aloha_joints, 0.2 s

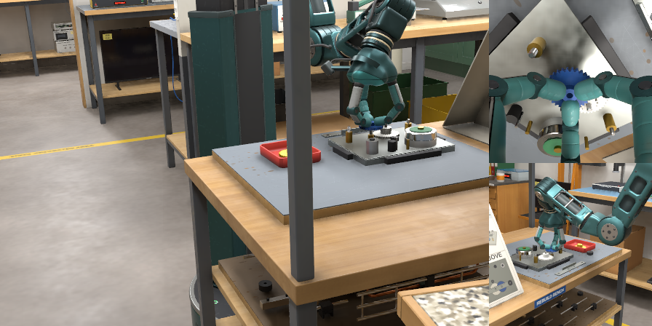R joints 22 18 101 -41 -105 -117, 423 -215 60, 0 0 -100, 19 98 0, 10, tips 0 -14 136, 12 7 136, -11 6 136. Torso joints 652. Base. Camera 1034 -1368 411, -61 73 -31, 78 63 -5
[0.388, 0.314, 1.771, -0.712, -1.840, -2.047, 0.07, 0.000, -0.014, 0.136, 0.012, 0.007, 0.136, -0.011, 0.006, 0.136, 0.652, 0.000, 0.000, 0.000]

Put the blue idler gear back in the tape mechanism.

[0.388, 0.313, 1.768, -0.711, -1.836, -2.044, 0.00, 0.000, -0.003, 0.129, -0.006, 0.000, 0.122, 0.003, -0.001, 0.124, 0.652, 0.000, 0.000, 0.000]
